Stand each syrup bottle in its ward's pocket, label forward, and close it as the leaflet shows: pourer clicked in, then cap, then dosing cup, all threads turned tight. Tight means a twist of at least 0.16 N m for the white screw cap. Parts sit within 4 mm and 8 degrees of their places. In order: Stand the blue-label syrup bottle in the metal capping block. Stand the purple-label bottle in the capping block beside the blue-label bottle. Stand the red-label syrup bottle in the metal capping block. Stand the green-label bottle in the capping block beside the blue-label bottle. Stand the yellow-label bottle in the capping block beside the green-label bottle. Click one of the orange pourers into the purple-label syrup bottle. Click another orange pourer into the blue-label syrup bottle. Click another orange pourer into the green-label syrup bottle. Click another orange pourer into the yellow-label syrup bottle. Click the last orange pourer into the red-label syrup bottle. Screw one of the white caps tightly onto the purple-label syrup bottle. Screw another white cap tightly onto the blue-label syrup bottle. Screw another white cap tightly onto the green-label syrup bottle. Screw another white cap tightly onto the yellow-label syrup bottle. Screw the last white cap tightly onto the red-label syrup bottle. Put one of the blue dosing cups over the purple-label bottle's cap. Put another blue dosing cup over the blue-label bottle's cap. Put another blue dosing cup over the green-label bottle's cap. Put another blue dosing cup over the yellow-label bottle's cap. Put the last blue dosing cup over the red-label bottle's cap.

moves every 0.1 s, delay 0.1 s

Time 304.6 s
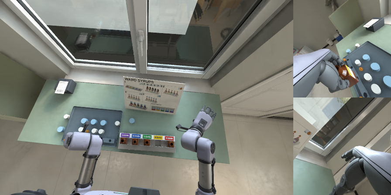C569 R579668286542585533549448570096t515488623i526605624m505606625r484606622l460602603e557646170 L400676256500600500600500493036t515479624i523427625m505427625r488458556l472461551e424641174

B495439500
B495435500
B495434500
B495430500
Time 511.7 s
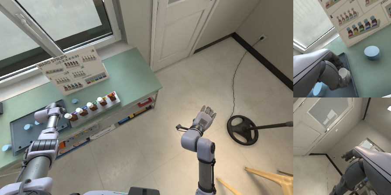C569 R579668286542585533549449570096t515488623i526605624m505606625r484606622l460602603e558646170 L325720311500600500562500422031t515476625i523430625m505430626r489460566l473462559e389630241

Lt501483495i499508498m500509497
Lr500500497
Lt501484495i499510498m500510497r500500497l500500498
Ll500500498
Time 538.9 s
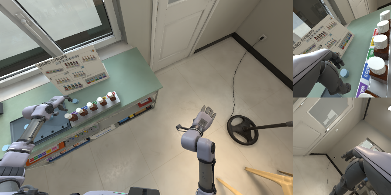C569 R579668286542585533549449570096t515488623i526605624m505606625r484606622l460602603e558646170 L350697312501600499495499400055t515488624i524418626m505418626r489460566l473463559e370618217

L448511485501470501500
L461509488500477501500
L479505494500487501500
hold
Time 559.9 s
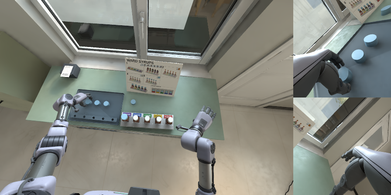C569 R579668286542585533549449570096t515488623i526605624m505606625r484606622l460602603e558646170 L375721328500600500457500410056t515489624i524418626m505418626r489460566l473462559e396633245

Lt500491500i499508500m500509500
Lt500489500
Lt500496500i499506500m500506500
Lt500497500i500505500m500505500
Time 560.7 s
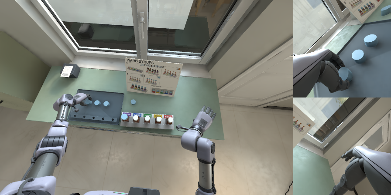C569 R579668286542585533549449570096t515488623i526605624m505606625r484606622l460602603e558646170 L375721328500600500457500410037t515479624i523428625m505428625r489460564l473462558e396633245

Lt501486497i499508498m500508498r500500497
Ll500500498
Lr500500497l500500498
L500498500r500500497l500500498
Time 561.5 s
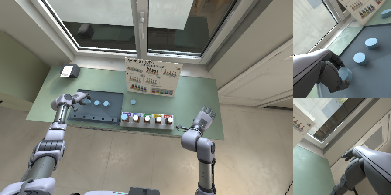C569 R579668286542585533549449570096t515488623i526605624m505606625r484606622l460602603e558646170 L375715328500600500457500410034t515478624i523429625m505429625r488459557l473462553e393634241

L532456486500498500500i500507499r500499499l500499498
L540455482499497499500
L544456480499497499500
L541460482500497499500
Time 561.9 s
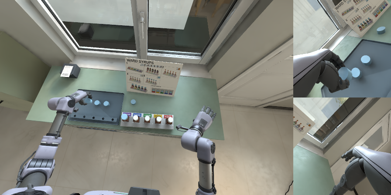C569 R579668286542585533549449570096t515488623i526605624m505606625r484606622l460602603e558646170 L389696321499600500460500408034t515478624i523429625m505429625r488458556l472461551e386634222

L535467485500497499500
L526475488
L514487494
hold
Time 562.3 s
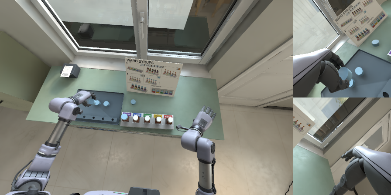C569 R579668286542585533549449570096t515488623i526605624m505606625r484606622l460602603e558646170 L403683315500600500463500407034t515478624i523429625m505429625r488458556l472460551e384633213

hold
L500500500
B499500499
B495499493
B489499481
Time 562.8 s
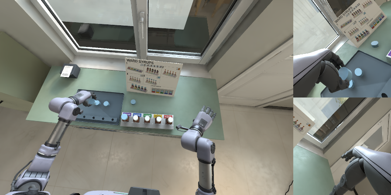C569 R579668286542585533549448570096t515488623i526605624m505606625r484606622l460602603e558646170 L403683315500600500463500407034t515478624i523429625m505429625r488458556l472460551e384633213

B480498467
B472498453
B465498442
B460498435
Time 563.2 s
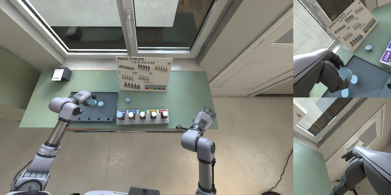C569 R579668286542585532549449570096t515488623i526605624m505606625r484606622l460602603e558646173 L403683315500600500463500407034t515478624i523429625m505429625r488458556l472460551e384633212

B456498429
B454499424
B454499423
B455499425
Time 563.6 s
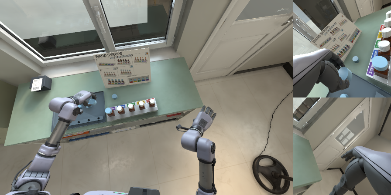C569 R579668286542585533549449570096t515488623i526605624m505606625r484606622l460602603e559646175 L403683315500600499463499407034t515478624i523429625m505429625r488458556l472460551e384633212

B459498431
B464498439
B468498447
B475499459
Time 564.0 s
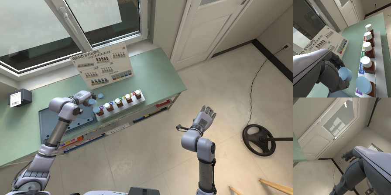C569 R579667286542585533549449570096t515488623i526605624m505606625r484606622l460602603e558646173 L403683315500600499463499407034t515478624i523429625m505429625r488458556l472460551e384633212

Lt500486497r500499500l500499500 B483499472
B492499486
hold
hold
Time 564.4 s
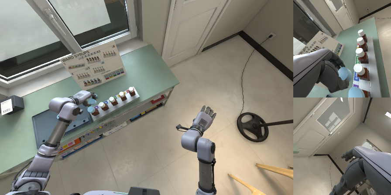C569 R579668286542585533549449570096t515488623i526605624m505606625r484606622l460602603e558646170 L403683315500600500463500407034t514478624i523429625m505429625r488457556l472460551e384633213

hold
hold
hold
hold
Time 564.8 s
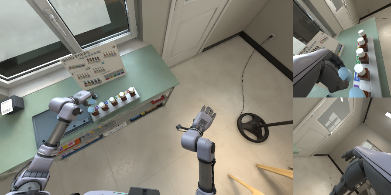C569 R579668286542585533549449570096t515488623i526605624m505606625r484606622l460602603e558646170 L403683315500600500463500407034t514478624i523429625m505429625r488457556l472460551e384633213

hold
hold
Lt503486497
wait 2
L509502499
L518503497501500500500
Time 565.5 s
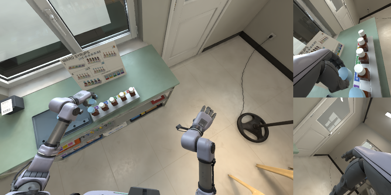C569 R579668286542585533549449570096t515488623i526605624m505606625r484606622l460602603e558646170 L403683315500600500463500407034t515478624i523429625m505429625r488457556l472460551e384633213

L525504496
L525506496
L520508497501500500500
L512510498
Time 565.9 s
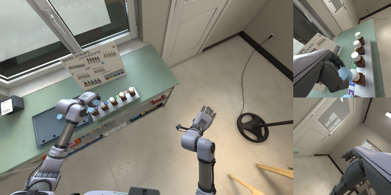C569 R579668286542585533549449570096t515488623i526605624m505606625r484606622l460602603e557646170 L412684314500600501463501407034t515478624i523429625m505429625r488457556l472460551e394639211

L504512499
L501511500
L500507500
hold
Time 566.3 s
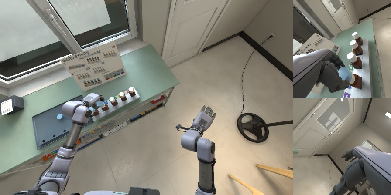C569 R579668286542585533549449570096t515488623i526605624m505606625r484606622l460602603e557646170 L415689313500600501463501407034t515478624i523429625m505429625r488457556l472460551e400643210

hold
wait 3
L499500501
hold
hold
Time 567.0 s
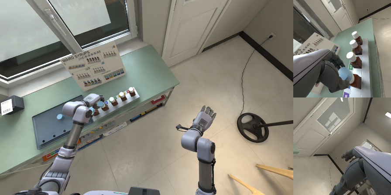C569 R579668286542585533549449570096t515488623i526605624m505606625r484606622l460602603e558646170 L415690313500600501463501407034t515478624i523429625m505429625r488457556l472460551e400643210

hold
L500504500t500486497
L500509500
L500511500
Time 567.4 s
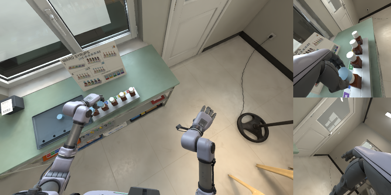C569 R579668286542585533549449570096t515488623i526605624m505606625r484606622l460602603e558646170 L415691313500600501463501407034t515478624i523429625m505429625r488457556l472460551e400643210

L500509500
L500506500
L500504500
L500502500
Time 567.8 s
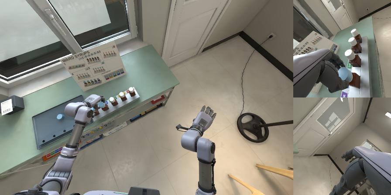C569 R579668286542585533549449570096t515488623i526605624m505606625r484606622l460602603e558646170 L415694313500600501463501407035t514478624i523429625m505428625r488457556l472460551e402644210

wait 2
Lt501493499i500503499m500504499
L500499500t500499500i500501500m500501500
Lt500501500i500499500m500499500
L500499500
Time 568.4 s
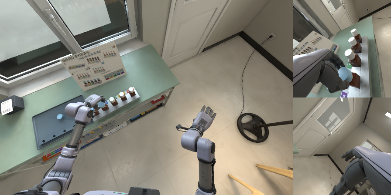C569 R579668286542585533549449570096t515488623i526605624m505606625r484606622l460602603e558646170 L415694314500600501463501407037t514480624i523428625m505428625r488457556l472460551e402644210

Li500499500m500499500
Lt500501500i500499500m500499500
Lt500504500i501495500m500495500
Lt501509500i501492500m500491500r500502504l500502504
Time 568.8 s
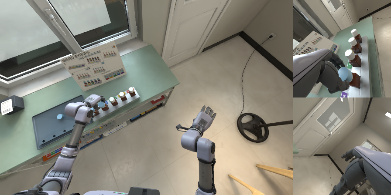C569 R579668286542585533549449570096t515488623i526605624m505606625r484606622l460602603e558646170 L415694314500600501463501407040t514481624i523426625m505426626r488457556l472460551e402644210

Lt501506500m500493500r500501505l500501504
L500495500t501500500i500499500m500500499r500501505l500501504
L500486500t501501500i500499500m500499500r500501506l500501504
L494477498500497500500i500498500l500501504
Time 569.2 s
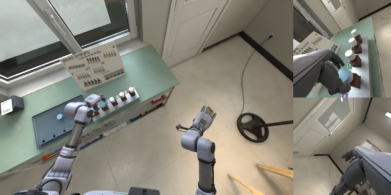C569 R579668286542585533549449570096t515488623i526605624m505606625r484606622l460602603e558646170 L415692314500600501463501407052t515487624i523420625m505420625r488459561l473461555e402644210

L481471495500490500500r500501504l500501504
L466477490500482500500m500499500
L451494486499473500500
L442509483499467500500
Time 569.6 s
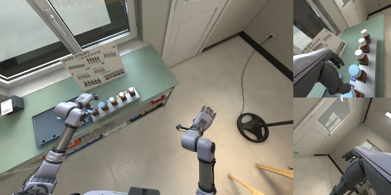C569 R579668286542585533549449570096t515488623i526605624m505606625r484606622l460602603e558646170 L405683311500600501481501402056t515488624i524418625m505418626r489460566l473462560e390637207

L438515482500465500500
L437515482500465500500
L437516482500465501500
L436516482500464501500
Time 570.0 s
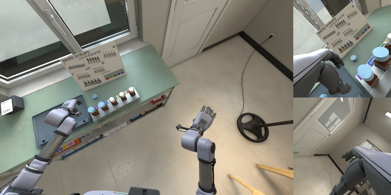C569 R579668286542585533549449570096t515488623i526605624m505606625r484606622l460602603e558646170 L379688303500600500532500405056t515488624i524418625m505418625r489460566l473462560e378625200

L439516482500465501500
L437516482499465501500
L436516481499464500500
L438515482500465500500
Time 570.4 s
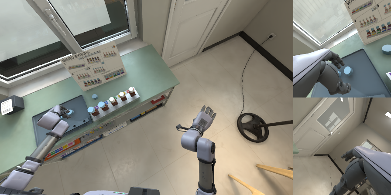C569 R579668286542585533549449570096t515488623i526605624m505606625r484606622l460602603e558646170 L352695296500600500574500433056t515488624i524418625m505418625r489460566l473462560e373620200

L442514483500467501500
L451512485499472501500
L464510488499479501500
L477507492500486501500
